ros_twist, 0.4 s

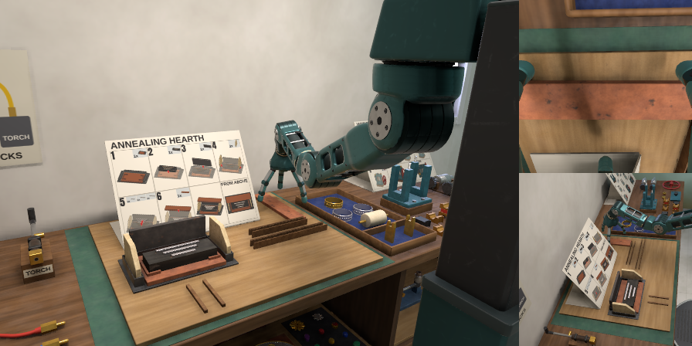R 682 -177 865, 1 0 -100, -86 50 -1, 148, tips 0 -85 152, 73 42 153, -73 42 153. Base. Camera -322 524 1320, 82 -49 -30, -51 -86 3

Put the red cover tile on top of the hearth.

twist: {linear: {x: 0.000, y: 0.000, z: -0.004}, angular: {x: -0.01, y: 0.02, z: 0.00}}
gripper: {position: 0.123}
thumb: {thumb_x: 0.000, thumb_y: 0.038, thumb_z: 0.000}
index: {index_x: -0.035, index_y: -0.020, index_z: -0.001}
middle: {middle_x: 0.035, middle_y: -0.020, middle_z: -0.001}
cmd_vel: {linear: {x: 0.000, y: 0.000}, angular: {z: 0.000}}
